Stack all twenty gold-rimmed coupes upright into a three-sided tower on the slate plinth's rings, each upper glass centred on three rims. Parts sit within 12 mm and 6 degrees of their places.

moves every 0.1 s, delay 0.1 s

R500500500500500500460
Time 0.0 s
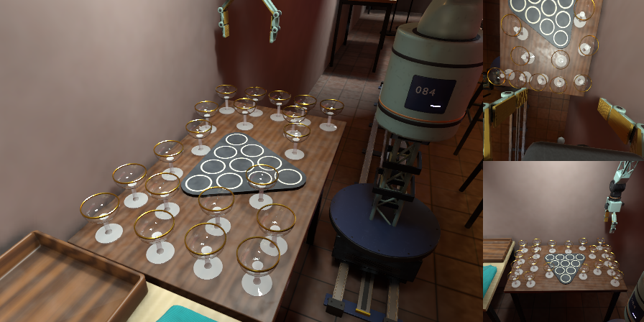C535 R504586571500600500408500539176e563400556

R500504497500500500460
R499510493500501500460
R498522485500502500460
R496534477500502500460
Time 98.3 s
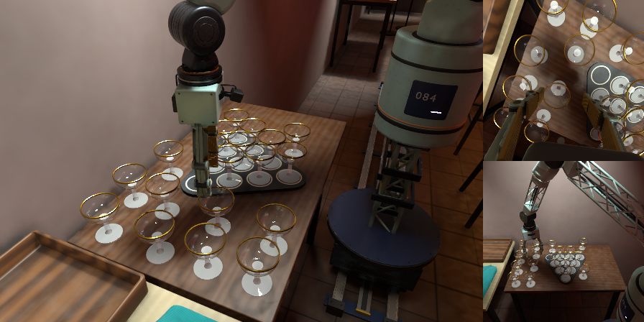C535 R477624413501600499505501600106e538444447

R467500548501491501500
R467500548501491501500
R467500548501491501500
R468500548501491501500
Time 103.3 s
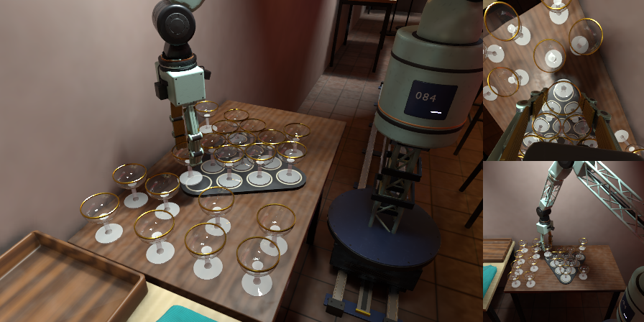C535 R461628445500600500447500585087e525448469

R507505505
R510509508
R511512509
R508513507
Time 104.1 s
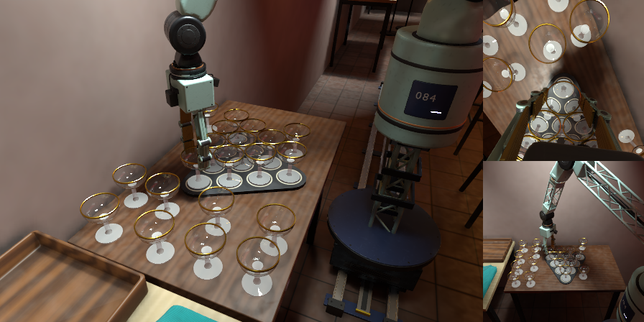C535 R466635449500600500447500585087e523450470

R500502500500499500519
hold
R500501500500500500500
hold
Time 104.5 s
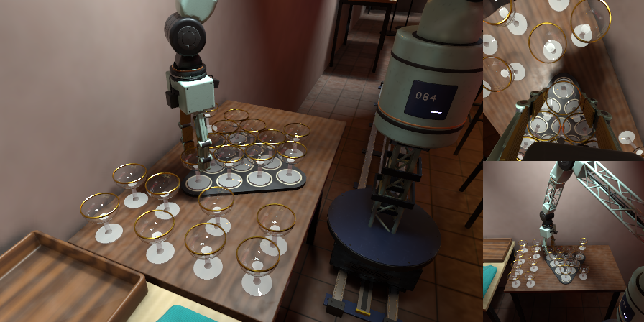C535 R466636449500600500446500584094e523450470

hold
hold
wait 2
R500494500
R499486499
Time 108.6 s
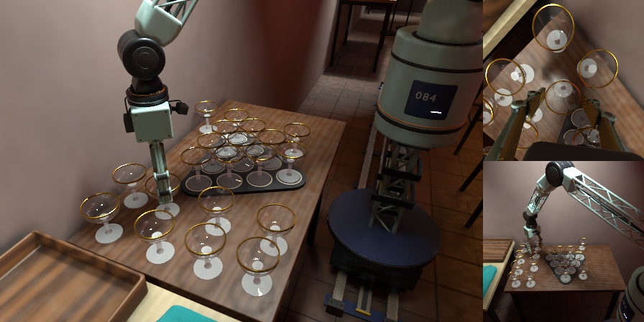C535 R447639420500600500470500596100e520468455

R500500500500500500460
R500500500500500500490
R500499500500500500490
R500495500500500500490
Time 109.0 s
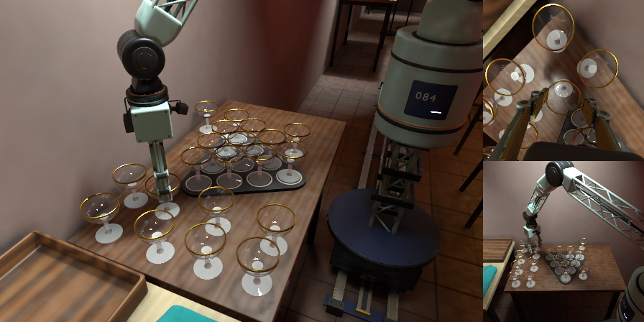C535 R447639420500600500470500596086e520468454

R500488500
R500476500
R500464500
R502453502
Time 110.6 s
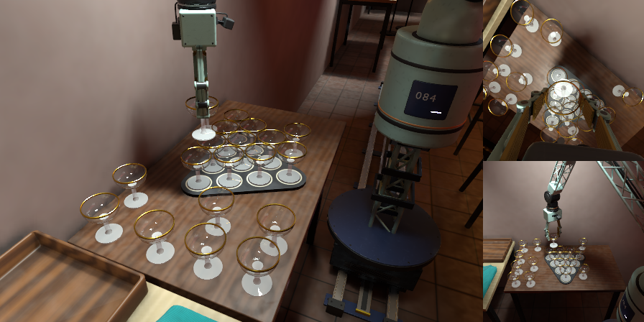C535 R474598460498600499488501599086e541420481

R528503541501505498500
R522506533501504498500
R517507525502503498500
R510509514502502498500
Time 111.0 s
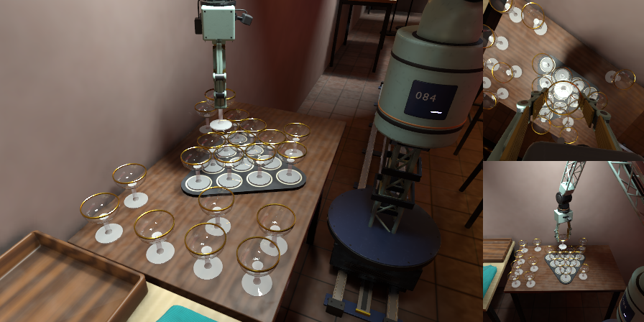C535 R484600476499600499495501600086e544414490

R505509507
hold
R500502500
hold
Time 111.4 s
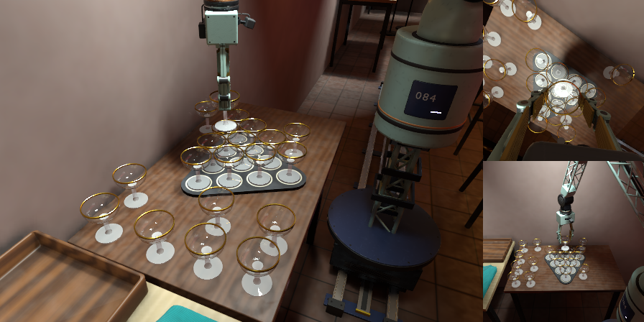C535 R486603478500600500496500600086e542415492

R500500500
hold
hold
R500499500
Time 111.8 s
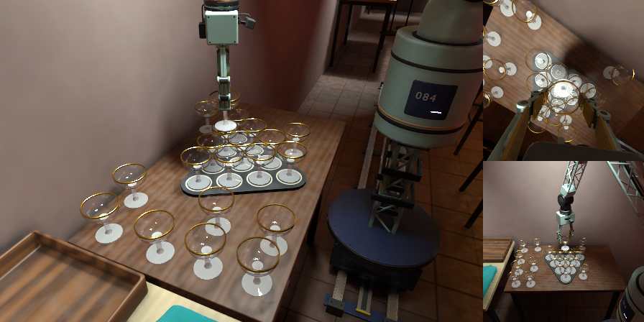C535 R486603478500600500496500600086e542415491

R500498500
hold
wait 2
R500505500
R500511500
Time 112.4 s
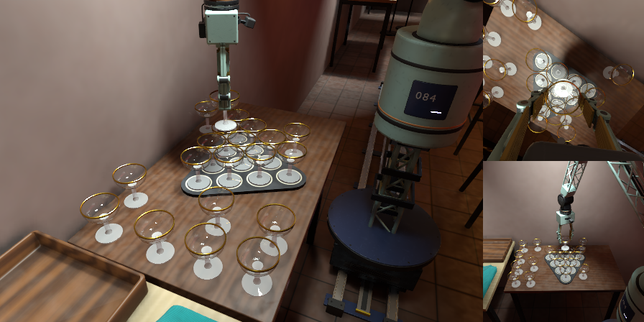C535 R486602478500600500496500600086e543415492

R500516500
R501516501
R501512501
R500508500
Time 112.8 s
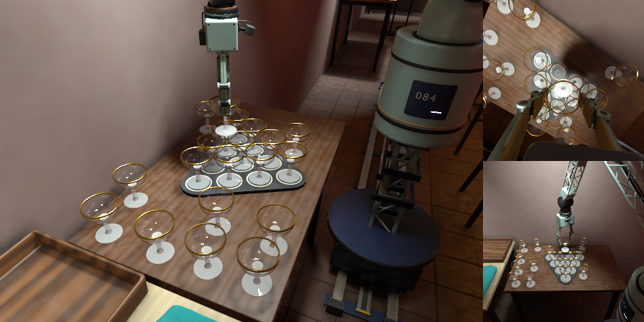C535 R486608479501600500496500600086e539419491

hold
R500502500500500501520
hold
hold
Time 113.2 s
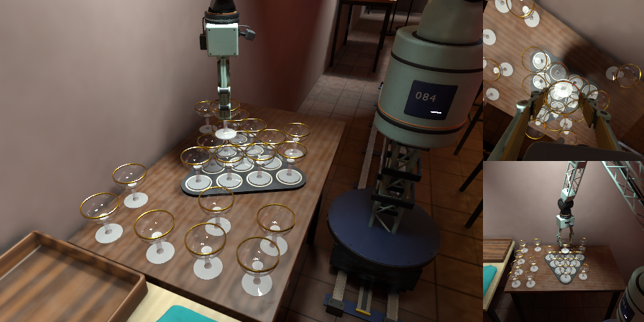C535 R486610479500600500496500600088e538420491

hold
hold
hold
R501493500
R503486500500501499500
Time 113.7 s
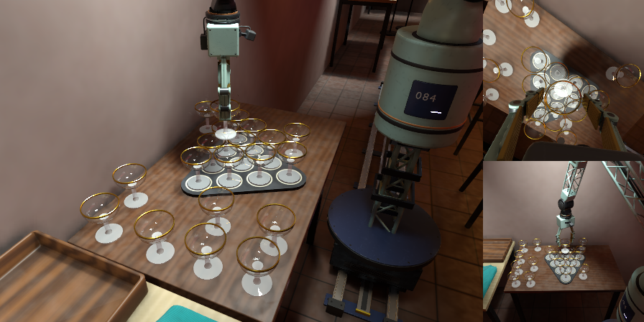C535 R486610479500600500496500600106e538420491

R510476502
R518474504500502500500
R532482508500503500500
R543495510500504499500
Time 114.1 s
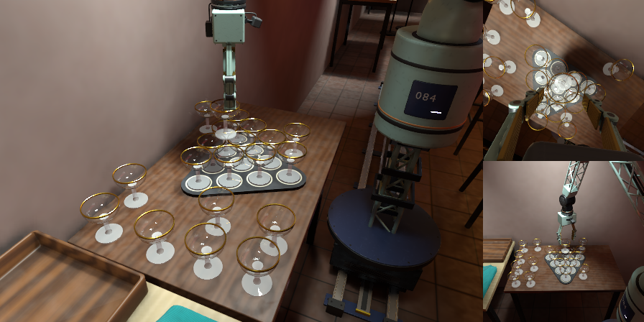C535 R492601480499600500498500600106e544413492

R549510512500504499500
R551518512500504499500
R550523512500504499500
R548525511500504498500
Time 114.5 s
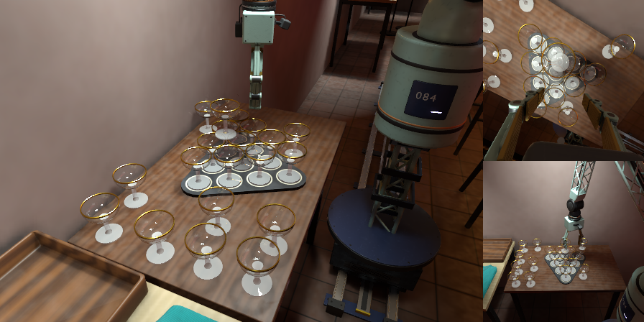C535 R509604484499600500503500600106e549409494

R547526511501504498500
R547527511501504498500
R546526510500504499500
R542524510500503499500
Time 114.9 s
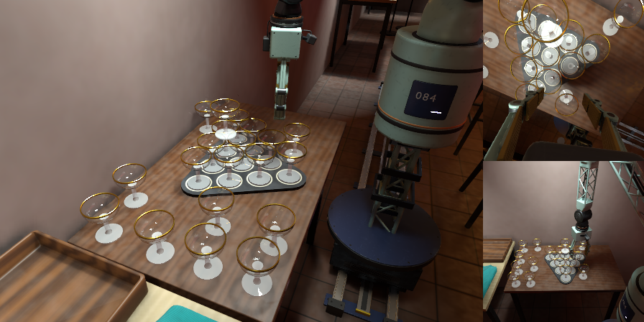C535 R531616489499600500510500599106e544413493

R534523508500502499500
R525522506501502498500
R515517504
R508512501
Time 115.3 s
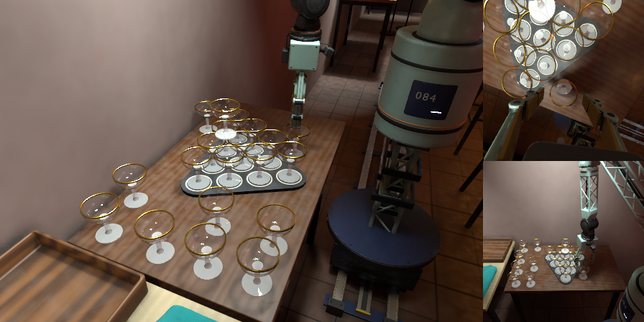C535 R543625493499600500513500599106e536422491

hold
R500502500
hold
hold
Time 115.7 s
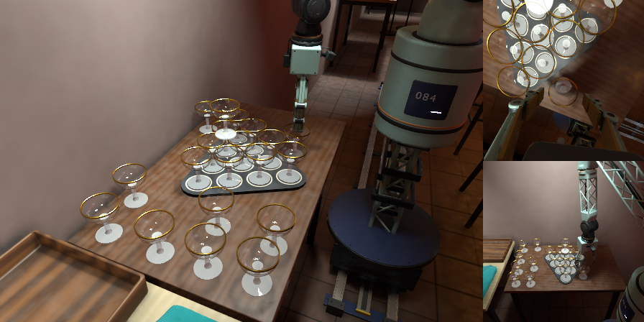C535 R545628493500600500514500599106e534426490

R500508500
R500516499
R500523499
R500523500
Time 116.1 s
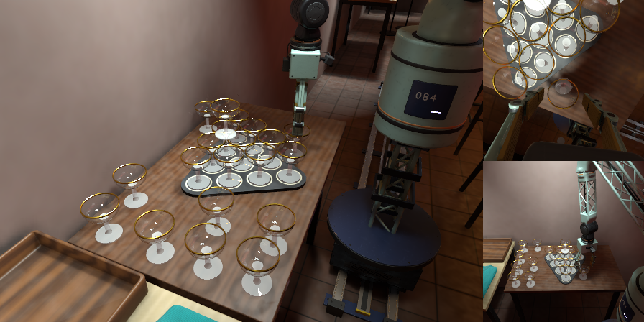C535 R545632493501600500514500599106e531429489

R500518500
R500512500
hold
hold
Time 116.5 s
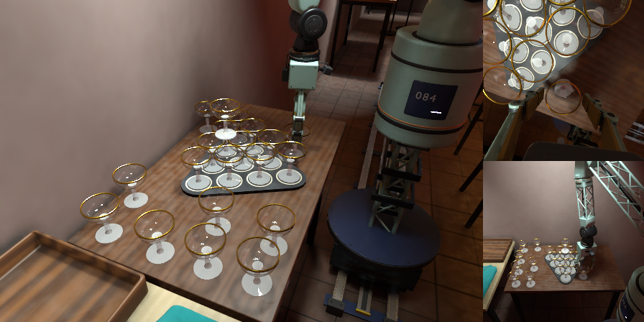C535 R545639493501600500514499599106e525437488

hold
R501500500500500500460
R500501500500500500460
R500500500500500500460
R500500500500500500460
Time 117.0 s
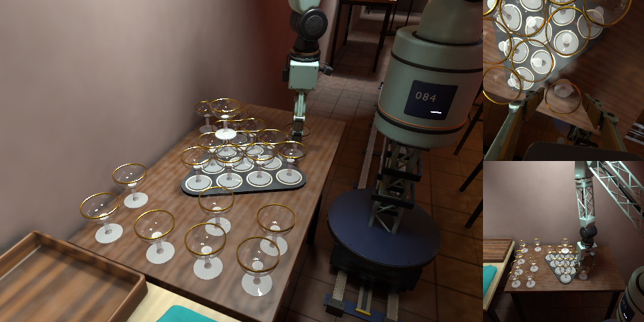C535 R545639493500600500514500599101e525438488

R500500500500500500460
R500500500500500500490
R500499500500500500490
R500495500499500500490
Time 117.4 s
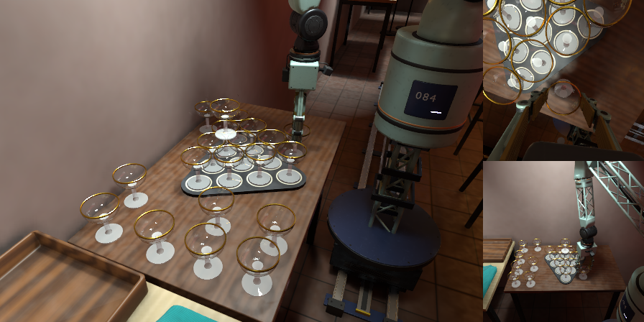C535 R545639493500600501514499599087e525438488

R500489500
R500479500
R500468500
R500457500
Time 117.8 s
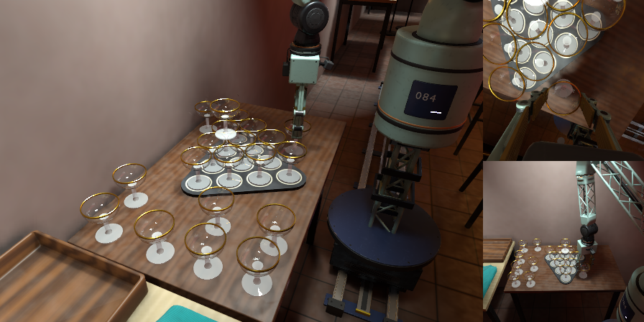C535 R545633493500600500514500599087e528433489

R498451500500501500500
R495448498501502500500
R490448496501504499500
R482451493500506499500
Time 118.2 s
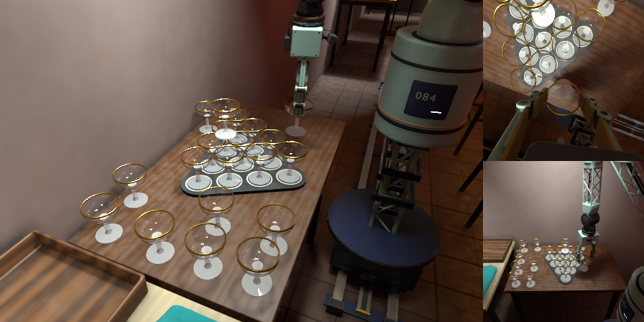C535 R544613492500600500516500599087e545413493

R473458491500509500500
R463470487500512500500
R458484484500514500500
R457497485500514500500
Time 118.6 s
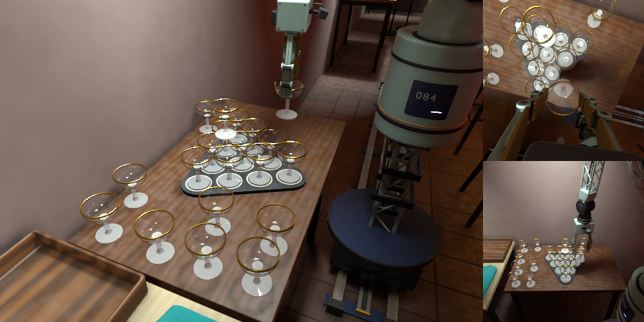C535 R534598489500600500527500596087e560399495

R462505487500512501500
R470511489499510502500
R478514492499507503500
R488512496499504502500
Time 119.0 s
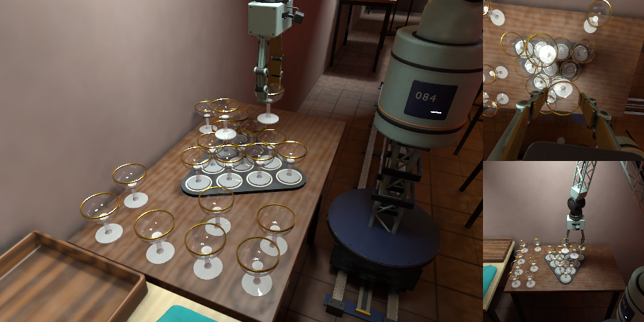C535 R518600483502600501545498589087e555403492

R495509498
hold
R500501500500500501500
R500500500
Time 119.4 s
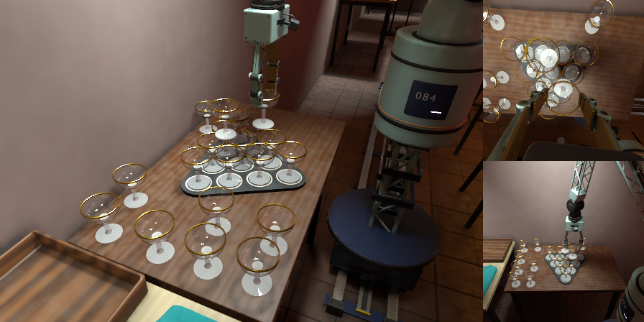C535 R516603482501600500547500588087e552406492

hold
hold
R496502499
R492505499
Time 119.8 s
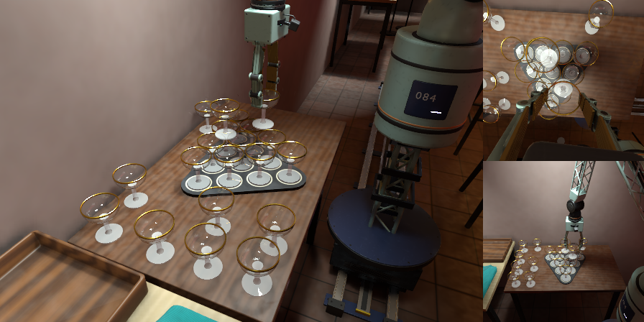C535 R516603482500600500547500588087e552406491

R488510499
R487512499
R489512499
R493511499
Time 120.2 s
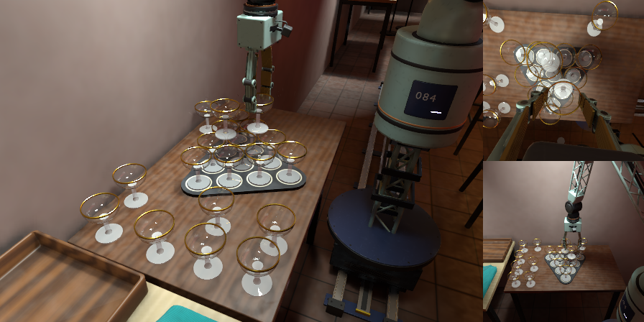C535 R511607481501600500547499588087e548410491

R496508500
R498505500
hold
R500501500500500500519
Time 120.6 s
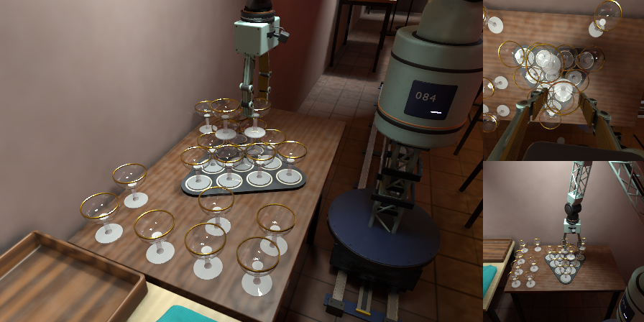C535 R509610481500600500547500588087e545413490

hold
hold
hold
hold
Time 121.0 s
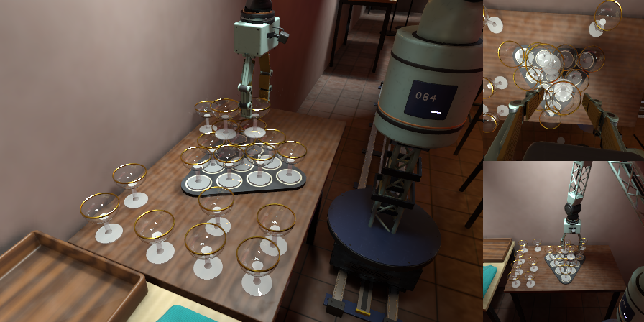C535 R509610481500600500547500588106e544414490

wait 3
R500494500
R500485500
R499472501500501501500
R496465505
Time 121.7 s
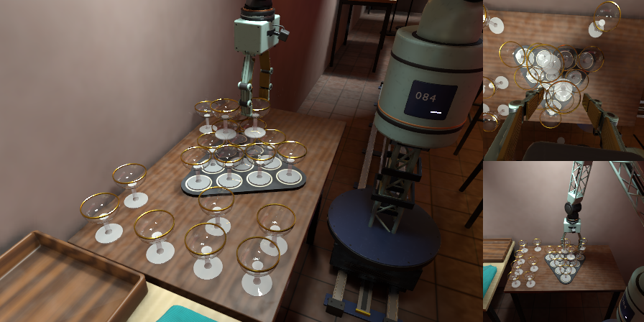C535 R509608481500600500547500588106e546412491

R489469515500503500500
R480480525501504500500
R472495535501506501500
R469505540502507502500
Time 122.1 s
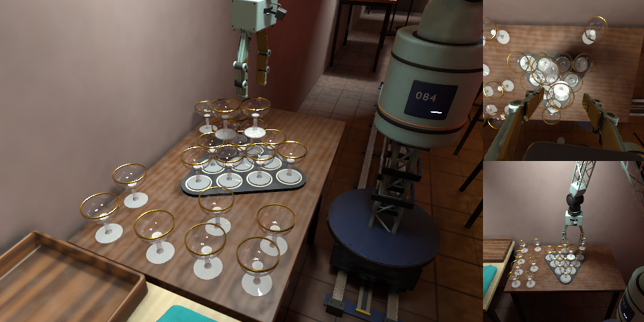C535 R505596487499600500550500587106e554404497

R466513543502508502500
R466516543502508503500
R467517543503508503500
R466517543503507503500
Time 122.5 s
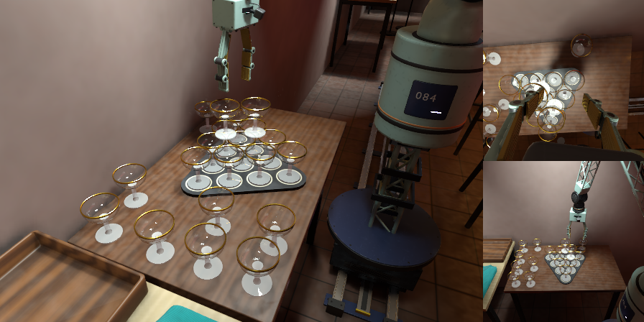C535 R492599503497600501559500581106e546409507

R466518543504507503500
R467518543504508504500
R468519542504508504500
R468522541503507504500
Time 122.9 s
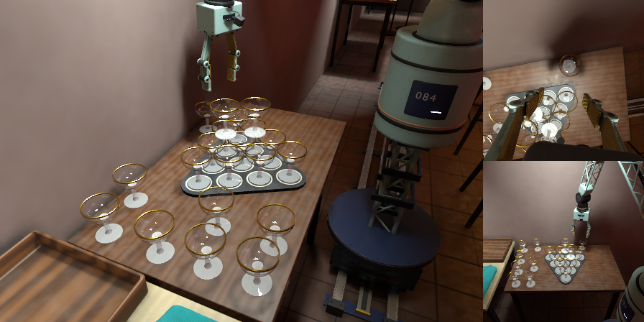C535 R478606520495600504567500574106e537418517

R471529536503506503500
R477534529503505503500
R486535518503503503500
R494532508
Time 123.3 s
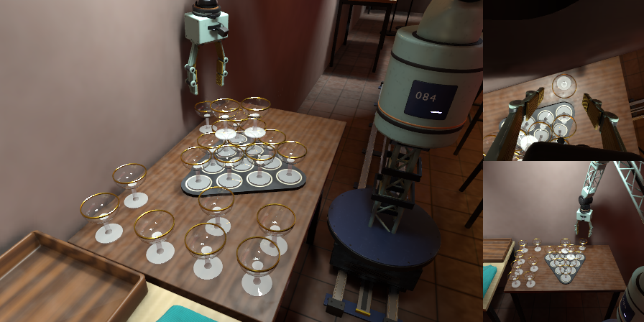C535 R467615534494600507573500568106e528429526

R499523501
R500515500
R500506500
hold
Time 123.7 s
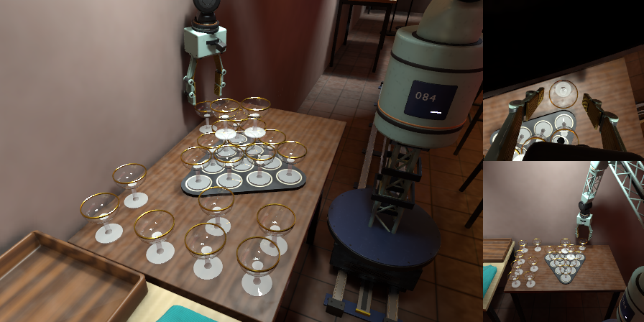C535 R465627537493599509574500567106e522437527

R500501500
hold
hold
hold
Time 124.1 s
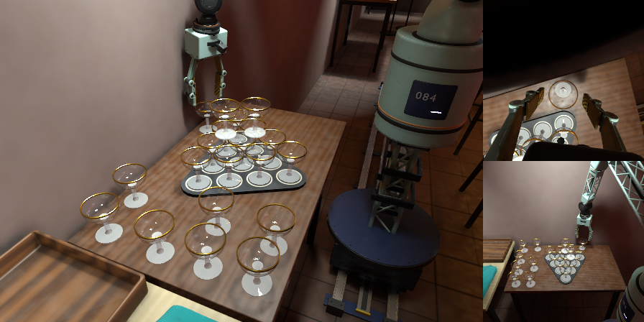C535 R465628537492599509574500567106e522437526

R500508500
R500516500
R501523500
R500523500
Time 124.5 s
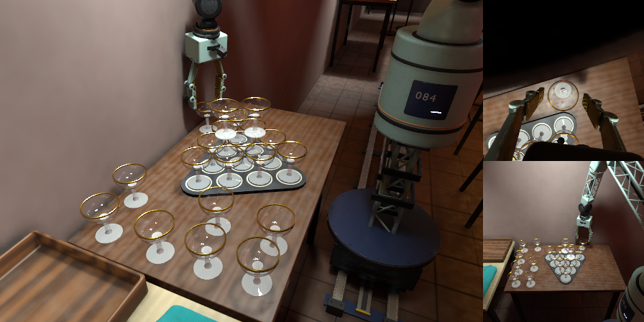C535 R465632537492599509574500567106e521440527

R500518500
R500512500
R501504500
hold
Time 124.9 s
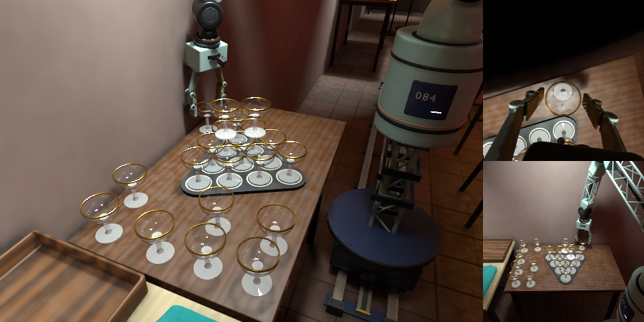C535 R465639537492599509574500567106e517446527

hold
R500500500500500500460
R499500500500500500460
R500500500500500500460
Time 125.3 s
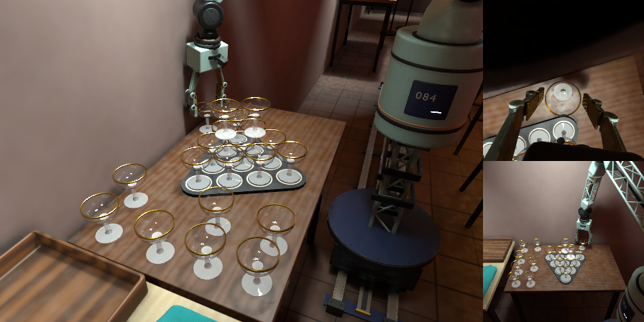C535 R465639537492599509574500567106e517446527

hold
R500500500500500500460
R500500500500500500490
R500499500500500500490
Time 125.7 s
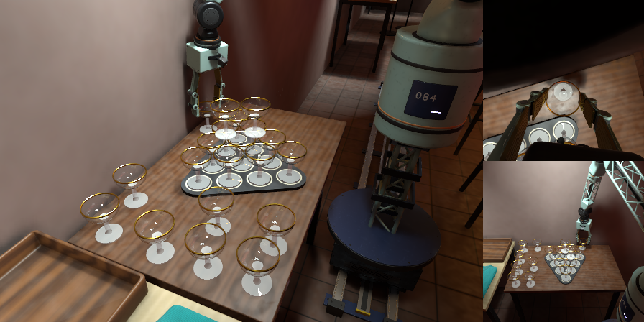C535 R465639537492599509574500567088e517446527

R500495500500500500490
R500489500
R500477500
R500466500
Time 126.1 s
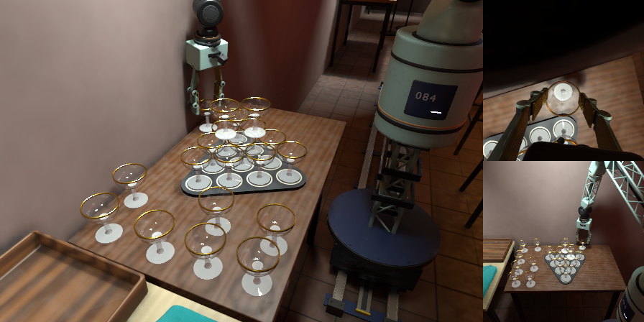C535 R465636537492599509574500567087e518444527

R502455498500501500500
R504450495500503500500
R511449488500505499500
R518453481500507498500
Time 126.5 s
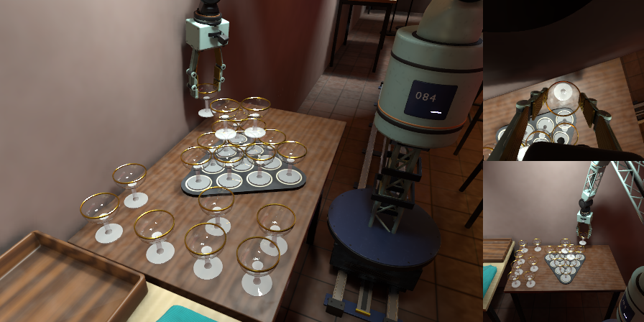C535 R466618536491599509576501565087e526431526

R525462473500510499500
R531470468500513499500
R535479464500515498500
R536486462500515498500
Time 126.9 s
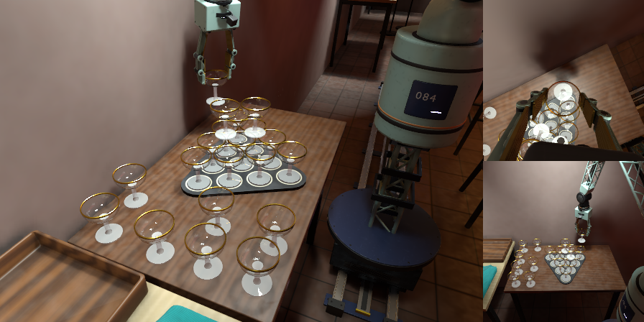C535 R477602524491599511585502552087e539416518

R534493464499514498500
R530496468499513498500
R524502475499511498500
R519507481499508498500
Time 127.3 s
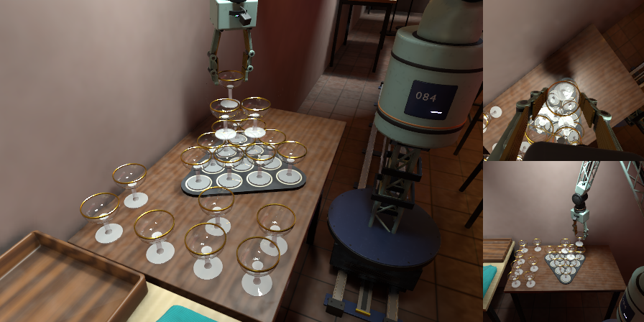C535 R490599510494599512594501535087e546409507

R512509489
R506508495499502499500
hold
R500502500
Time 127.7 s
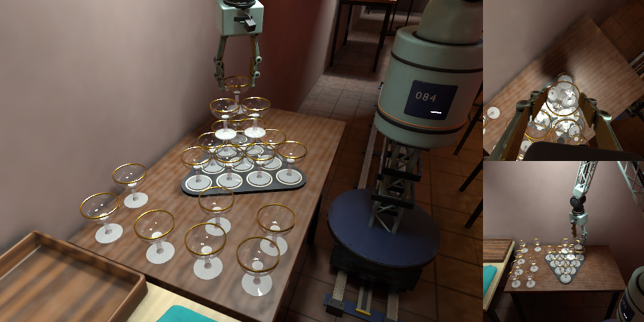C535 R495602506496599512596500530087e545410503

hold
hold
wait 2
R501502496
R501505492
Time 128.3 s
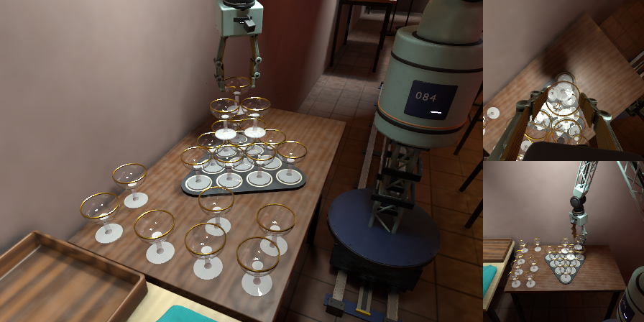C535 R494603506496599512596500529087e545411503

R501509488
R501512486
R502512488
R502511492
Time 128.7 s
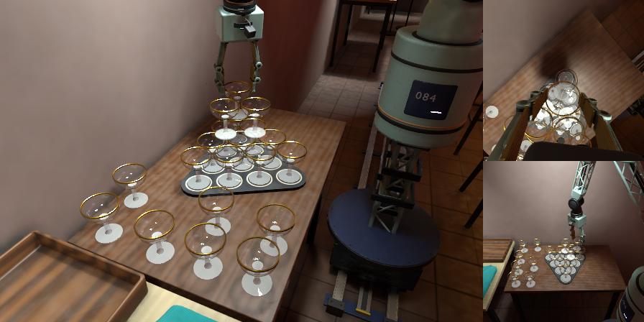C535 R495606503497599512596500529087e543413499

R501508497
R500505499
R500502500
R500501500500500500518
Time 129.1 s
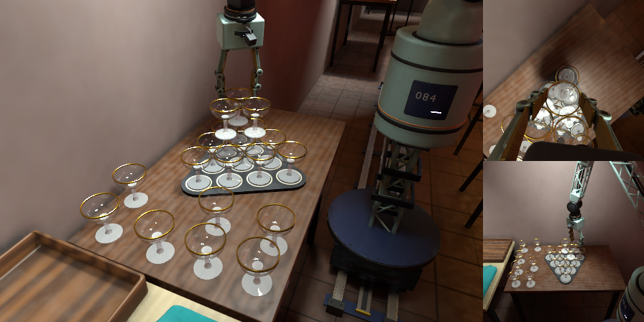C535 R495610500497599512596500529087e540416498

R500501500
hold
hold
hold
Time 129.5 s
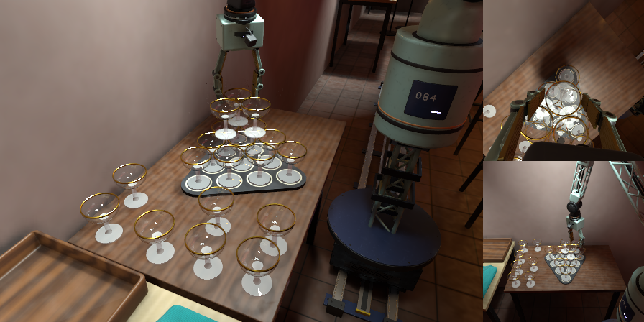C535 R495610500497599512596500529102e540416497

hold
R500492500
R500483500
R500470497
R499464492499500500500
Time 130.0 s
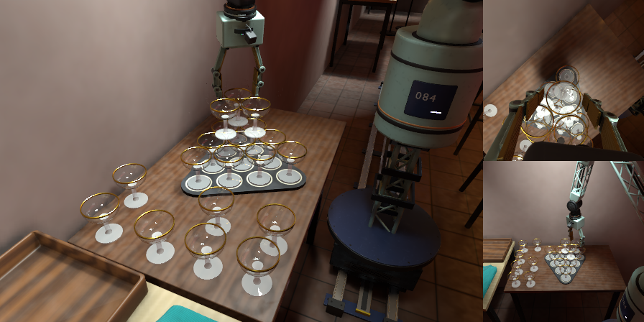C535 R495609500496599512596500529106e542414498

R497469477
R495482462499500499500
R492498448499500498500
R492507443498500498500
